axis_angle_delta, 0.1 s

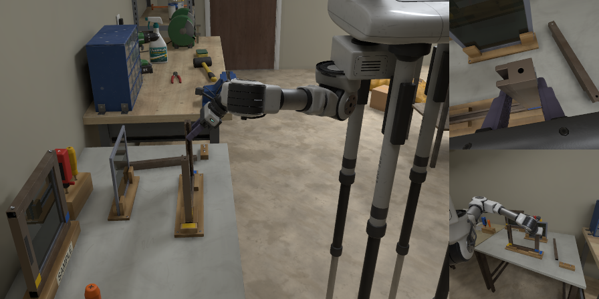R 692 -152 202, 72 0 -70, 0 -100 0, 35. Base. Camera 630 1258 852, -4 -89 -45, -100 5 -1

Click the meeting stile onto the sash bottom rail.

position: -0.1 -0.1 0.9; rotation: -0.30 0.95 0.07 0.7; gripper: 0.0
base: 0.0 0.0 0.0
